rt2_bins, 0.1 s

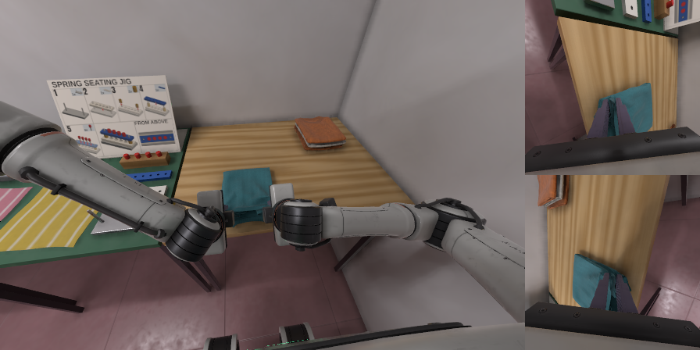R 445 -76 794, 63 4 -77, -77 -1 -63, 17. L 445 70 793, 63 -3 -78, 78 1 63, 17. Base. Head -7 46. Camera 150 -10 1245, 69 -8 -72, -12 -99 0

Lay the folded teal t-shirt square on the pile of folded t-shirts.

0 124 128 129 129 133 128 222 124 128 129 128 132 128 221 128 128 128 128 128
